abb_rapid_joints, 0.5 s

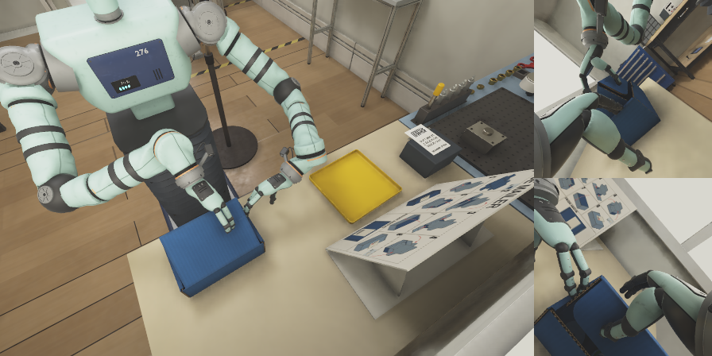R joints 65 20 -51 100 48 -105 94, 548 36 904, 21 4 -98, 96 17 22, 58, tips 13 3 105, 18 73 105, 3 73 105. L joints 41 41 -23 82 127 -77 -46, 531 142 842, 7 -44 -90, -12 89 -45, 81, tips 13 10 103, 18 -88 105, 3 -90 105. Torso joints 209. Base. Camera 859 9 1463, -52 26 -81, 49 87 -4
T_ROB_R: MoveAbsJ [64.7,20.2,-51.0,100.3,47.5,-105.0,94.2], vmax, fine, tool0;
T_ROB_R: g_MoveTo 58.1;
T_ROB_R: Set_thumb [13.3,2.6,104.5];
T_ROB_R: Set_index [17.7,73.4,105.4];
T_ROB_R: Set_middle [3.4,73.3,104.9];
T_ROB_L: MoveAbsJ [41.1,41.3,-23.5,82.4,126.9,-77.0,-46.1], vmax, fine, tool0;
T_ROB_L: g_MoveTo 80.6;
T_ROB_L: Set_thumb [13.0,10.5,102.9];
T_ROB_L: Set_index [17.9,-87.8,104.6];
T_ROB_L: Set_middle [3.5,-89.6,105.2];
Set_torso [208.9];
Set_base [0.0,0.0,0.0];

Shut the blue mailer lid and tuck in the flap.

T_ROB_R: MoveAbsJ [64.9,20.2,-51.1,99.9,47.2,-104.5,93.9], vmax, fine, tool0;
T_ROB_R: g_MoveTo 41.2;
T_ROB_R: Set_thumb [11.8,10.8,104.5];
T_ROB_R: Set_index [17.6,73.0,105.3];
T_ROB_R: Set_middle [3.5,73.1,104.6];
T_ROB_L: MoveAbsJ [41.6,41.3,-24.7,81.7,125.4,-77.3,-45.6], vmax, fine, tool0;
T_ROB_L: g_MoveTo 71.6;
T_ROB_L: Set_thumb [13.2,10.5,103.5];
T_ROB_L: Set_index [17.7,-81.7,105.6];
T_ROB_L: Set_middle [4.3,-75.5,107.0];
Set_base [0.1,0.0,0.0];
